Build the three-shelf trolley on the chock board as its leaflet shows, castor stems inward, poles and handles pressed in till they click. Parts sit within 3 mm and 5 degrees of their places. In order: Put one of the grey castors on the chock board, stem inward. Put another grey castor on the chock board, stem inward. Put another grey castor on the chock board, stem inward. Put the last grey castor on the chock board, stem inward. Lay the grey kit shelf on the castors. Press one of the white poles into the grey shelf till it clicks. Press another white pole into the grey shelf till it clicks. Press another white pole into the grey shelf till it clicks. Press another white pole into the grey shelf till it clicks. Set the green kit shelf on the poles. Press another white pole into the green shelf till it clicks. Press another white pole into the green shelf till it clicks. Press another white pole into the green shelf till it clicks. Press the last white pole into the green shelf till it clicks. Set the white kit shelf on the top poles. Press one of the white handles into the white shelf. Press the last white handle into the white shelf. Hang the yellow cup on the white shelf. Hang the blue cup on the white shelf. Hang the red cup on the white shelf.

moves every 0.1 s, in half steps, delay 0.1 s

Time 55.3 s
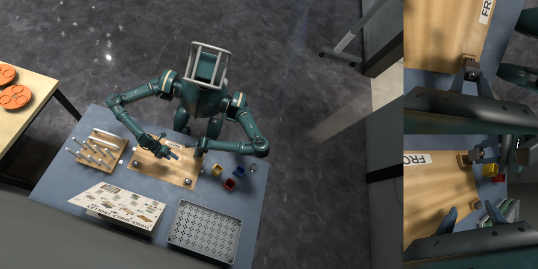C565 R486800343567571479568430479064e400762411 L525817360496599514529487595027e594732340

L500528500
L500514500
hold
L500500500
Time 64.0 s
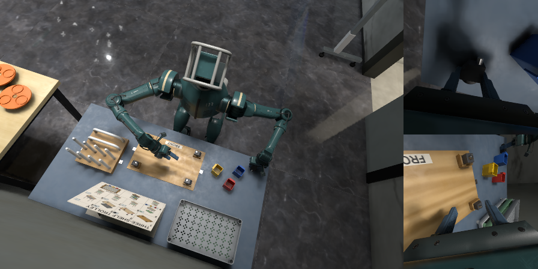C565 R487800343567571479568430479064e400762411 L622834345500600500402500518043e655770411

L500466500
L500468500
L500488500
L500508500
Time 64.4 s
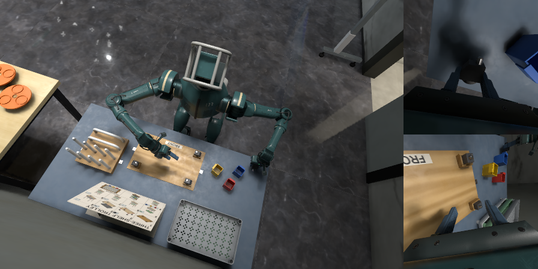C565 R486800343567571479568430479064e400762411 L622827345500600500402500518043e655770411

L500510500
L500504500
hold
hold
hold
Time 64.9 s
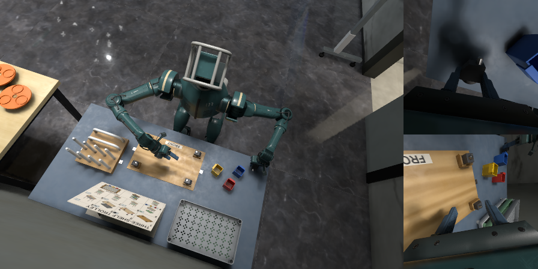C565 R487800343567571479568430479064e400762411 L622829345500600500402500518043e655770411

R500492500e500492500 L500490500e499496502
R500476500e500478500 L500476500e499480502
R500460500e500462500 L500460500e499460502
R500450500e500452500 L500450500e501452503
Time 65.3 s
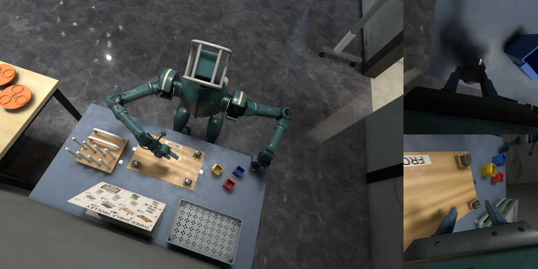C565 R486795343567571479568430479064e400757411 L622824345500600500402500518043e655766412

R500442500e500448500 L500442500e501452503
R500446500e500450500 L500446500e500454500
R500452500e500454500 L500450500e500454500
R500456500e500456500 L500456500e500454500
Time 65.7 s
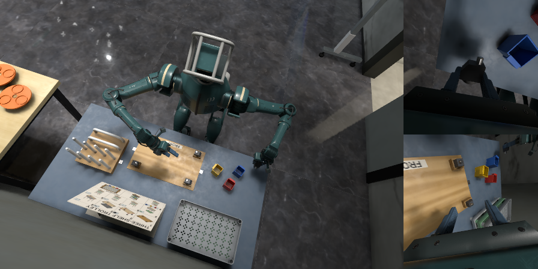C565 R486783343567571479568430479064e400746411 L622812345500600500402500518043e655755412

R500464500e500458500 L500464500e500454500
R500480500e500470500 L500480500e500466500
hold
hold
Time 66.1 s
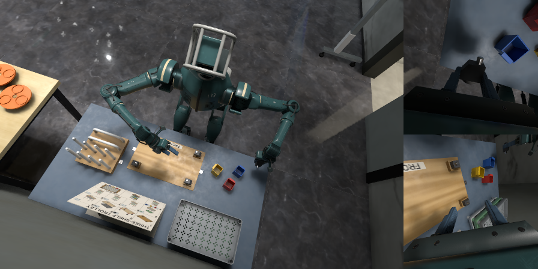C565 R486778343567571479568430479064e400740411 L622808345500600500402500518043e655748412

hold
hold
hold
R515500506499500497491 L487498500501508503500
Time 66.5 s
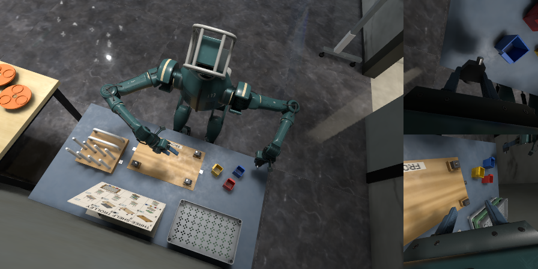C565 R486778343567571479568430479064e400740411 L622807345500600500402500518043e655749412

R534502513500504496500 L470496502503520506500
R558504522502508492500 L448494504506536510500
R578504528501512489500 L430492504508550515500
R595508535500514487500 L416492505508560520500
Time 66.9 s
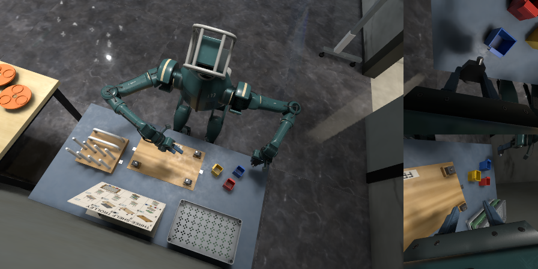C565 R498779347570567475563426475055e401741408 L611806345493600505410492542043e655745405

R606510536500514487500 L406492507507564524500
R610512536501514485500 L401490506504566527500
R607514532501514485500 L401490506501566528500
R592516519502512488500e553550447 L403490507500566530500
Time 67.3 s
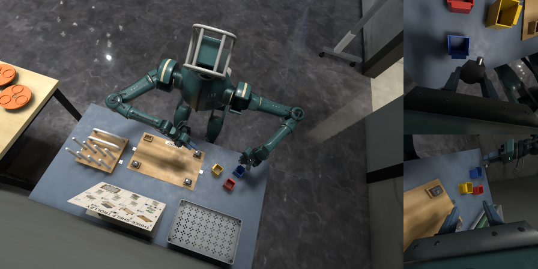C565 R521782355573560468552420469055e410746397 L591804347480597514443477579043e653739391

R574520505500508491500e552550457 L403488507498566533500
R550522495500504496500 L402488505496564534500
R532518492 L402488505493562535500
R514512491 L402488505489560537500
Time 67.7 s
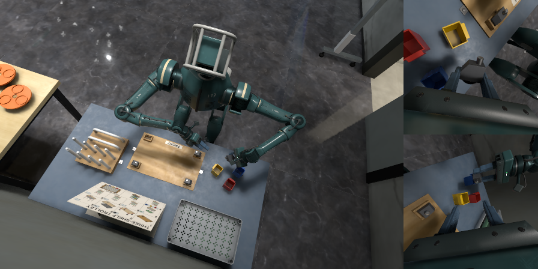C565 R534786355575557466547418467055e419755390 L570802348467591524493472596043e647732375

L404486506488560539500
L411488505487554536500
L421490503488546532500
L443492501490534527500
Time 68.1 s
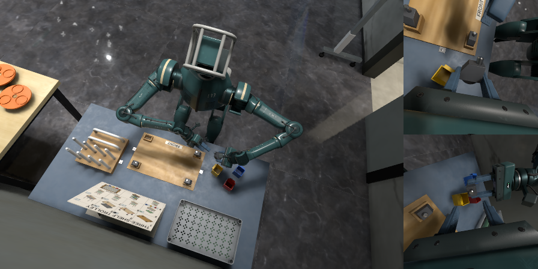C565 R534787354575557466547418467055e419755390 L551800349456584532537484591043e638730362

L463494501493520517500
L482496500495508509500
L494498499498504504500
hold
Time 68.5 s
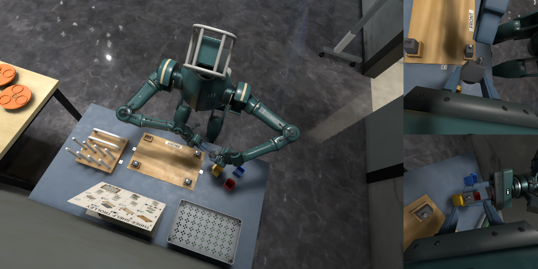C565 R534787354575557466547418467055e419755390 L546799349453581534547491588043e636730360

hold
hold
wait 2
R512512495502502501500
R526524489504504505500
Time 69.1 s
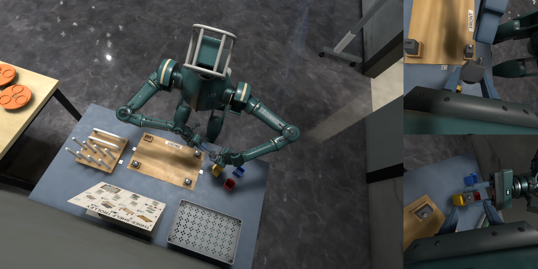C565 R535788354574558466547419466055e420756389 L546799349453581534547491588043e636730360

R537532486
R540534485501502503500
R533528486
R524520488
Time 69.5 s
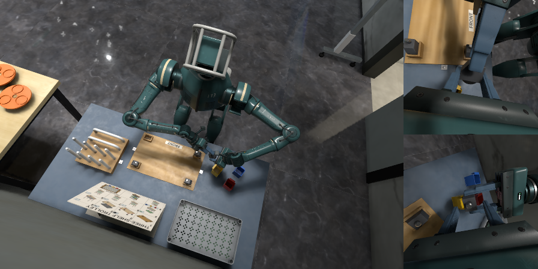C565 R543794351572560465549420464055e429761385 L546799349453581534547491588043e636730360

R513510493
hold
R500500500
hold
R500500500500500500460
R500500500500500500460
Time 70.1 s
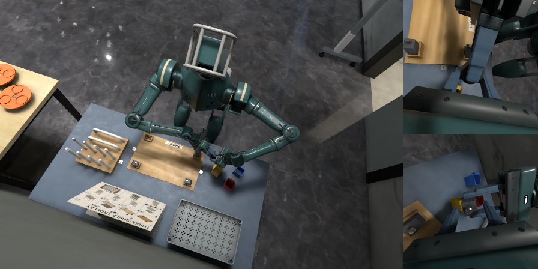C565 R544796350572560465549420464055e431762384 L546799349453581534547491588043e636730360

R500500500500500500460
R500500500500500500460
R500500500500500500467
hold
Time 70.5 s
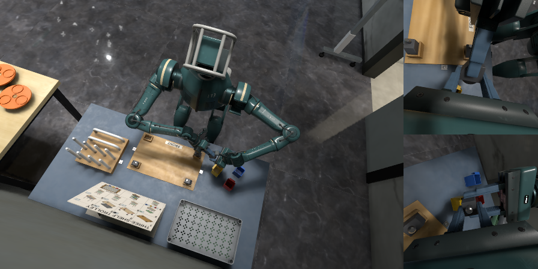C565 R544796350572560465549420464027e431762384 L546799349453581534547491588043e636730360

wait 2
L499500502500500500521
hold
L500500500
hold
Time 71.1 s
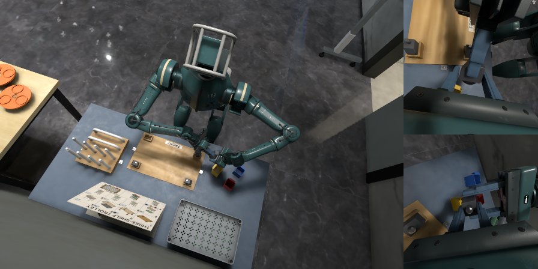C565 R544796350572560465549420464027e431762384 L546799349453581534547491588060e636730360

hold
hold
L504494497
L511482492
R496508503 L519468485
